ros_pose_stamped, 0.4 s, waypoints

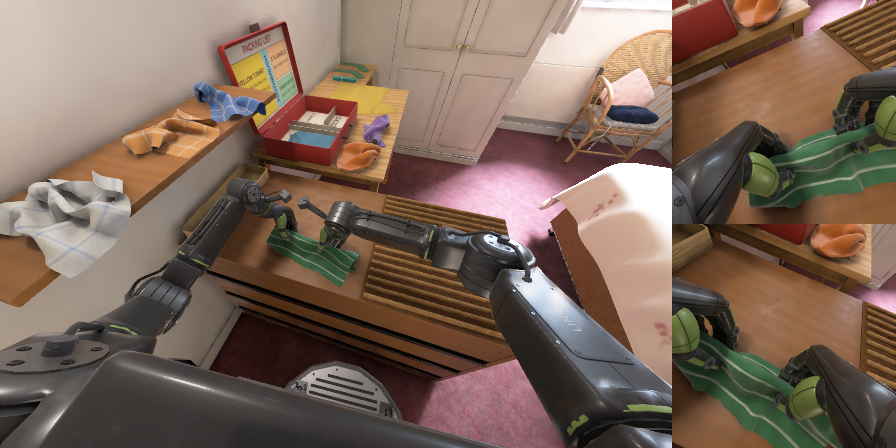R 477 144 725, -28 34 -90, 94 -10 -33, 9, tips 15 36 124, 21 59 124, 4 61 125, -12 65 121, -27 58 109. L 495 253 727, -35 -27 -90, -94 10 33, 10, tips 15 -36 123, 21 -60 124, 4 -61 125, -12 -66 121, -28 -60 109. Base. Head 12 50. Camera 98 18 1314, 63 13 -77, 21 -98 0
right_pose: {position: {x: 0.4772, y: 0.1440, z: 0.7253}, orientation: {x: -0.742, y: -0.631, z: -0.005, w: 0.226}}
right_gripper: {position: 0.0094}
right_thumb: {thumb_x: 0.0153, thumb_y: 0.0358, thumb_z: 0.1236}
right_index: {index_x: 0.0213, index_y: 0.0594, index_z: 0.1244}
right_middle: {middle_x: 0.0038, middle_y: 0.0609, middle_z: 0.1247}
right_ring: {ring_x: -0.0124, ring_y: 0.0654, ring_z: 0.1211}
right_little: {little_x: -0.0275, little_y: 0.0580, little_z: 0.1094}
left_pose: {position: {x: 0.4947, y: 0.2527, z: 0.7271}, orientation: {x: 0.671, y: -0.706, z: -0.022, w: 0.226}}
left_gripper: {position: 0.0096}
left_thumb: {thumb_x: 0.0154, thumb_y: -0.0360, thumb_z: 0.1230}
left_index: {index_x: 0.0207, index_y: -0.0600, index_z: 0.1245}
left_middle: {middle_x: 0.0043, middle_y: -0.0613, middle_z: 0.1247}
left_ring: {ring_x: -0.0121, ring_y: -0.0659, ring_z: 0.1214}
left_little: {little_x: -0.0280, little_y: -0.0603, little_z: 0.1089}
base: {forward: 0.0000, left: 0.0000, turn_left: 0.000}
head: {pan: 0.208, tilt: 0.872}

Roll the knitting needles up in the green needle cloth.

right_pose: {position: {x: 0.4768, y: 0.1447, z: 0.7267}, orientation: {x: -0.742, y: -0.631, z: -0.005, w: 0.226}}
right_thumb: {thumb_x: 0.0152, thumb_y: 0.0357, thumb_z: 0.1227}
right_index: {index_x: 0.0213, index_y: 0.0589, index_z: 0.1242}
right_middle: {middle_x: 0.0038, middle_y: 0.0614, middle_z: 0.1247}
right_ring: {ring_x: -0.0124, ring_y: 0.0655, ring_z: 0.1211}
right_little: {little_x: -0.0276, little_y: 0.0579, little_z: 0.1094}
left_pose: {position: {x: 0.4947, y: 0.2527, z: 0.7288}, orientation: {x: 0.671, y: -0.706, z: -0.022, w: 0.225}}
left_gripper: {position: 0.0094}
left_thumb: {thumb_x: 0.0151, thumb_y: -0.0356, thumb_z: 0.1235}
left_index: {index_x: 0.0207, index_y: -0.0591, index_z: 0.1245}
left_middle: {middle_x: 0.0042, middle_y: -0.0620, middle_z: 0.1248}
left_ring: {ring_x: -0.0122, ring_y: -0.0668, ring_z: 0.1214}
left_little: {little_x: -0.0272, little_y: -0.0607, little_z: 0.1095}
head: {pan: 0.206, tilt: 0.872}
